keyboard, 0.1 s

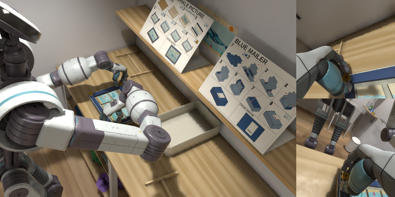R -131 1288 1165, 0 100 1, -98 0 -21, 30, tips 22 33 153, 34 83 154, 9 83 154. L -112 1287 1518, 1 100 -2, -64 -1 -77, 31, tips 21 -33 154, 34 -84 155, 9 -84 155. Base. Camera 1342, 4 68 73, 100 -5 0

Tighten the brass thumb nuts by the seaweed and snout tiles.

R> a1 f1 q12 L> q11
